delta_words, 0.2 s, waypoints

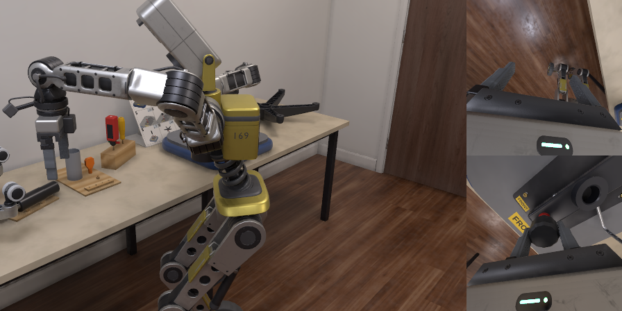R 5 706 2153, 0 100 0, -46 0 89, 51. L -387 442 1011, 0 100 0, -10 0 99, 110. Base. Camera 1528, 1 38 93, 100 -2 0

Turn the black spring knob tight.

R left 1 away 1 cw 27 close 3 L right 0 B500500500
